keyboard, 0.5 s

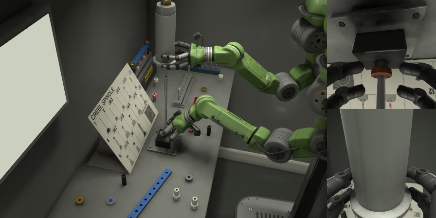R 16 637 1172, -99 9 12, 12 -1 99, 65, tips 18 -43 146, 18 39 146, -18 48 146, -18 -51 146. L 23 975 1106, -59 76 27, -42 0 -91, 45, tips 18 30 131, 18 -31 130, -18 -31 130, -18 30 130. Base. Camera 1812, 1 61 79, 100 -1 0

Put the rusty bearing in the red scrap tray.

R> d9 w110 e12 x15 L> a20 f1 w10 x1
